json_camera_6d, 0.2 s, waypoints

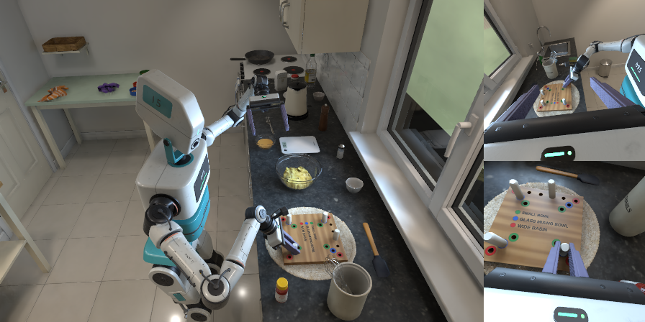R 213 348 1270, 63 60 49, 3 61 -79, 21. L 118 -131 1325, 15 88 -45, -99 14 -5, 128. Base. Camera 2019, -4 -79 -61
{"right": {"position": [0.213, 0.348, 1.270], "rotation": [0.773, -0.517, -0.367, 0.031, 0.608, -0.793], "gripper": 0.021}, "left": {"position": [0.118, -0.131, 1.325], "rotation": [-0.020, -0.457, -0.889, -0.989, 0.140, -0.050], "gripper": 0.128}, "base": [0.000, 0.000, 0.000]}

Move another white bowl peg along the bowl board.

{"right": {"position": [0.213, 0.348, 1.270], "rotation": [0.771, -0.519, -0.369, 0.031, 0.608, -0.793], "gripper": 0.028}, "left": {"position": [0.118, -0.131, 1.325], "rotation": [-0.020, -0.457, -0.889, -0.989, 0.140, -0.050], "gripper": 0.128}, "base": [-0.001, 0.000, 0.000]}
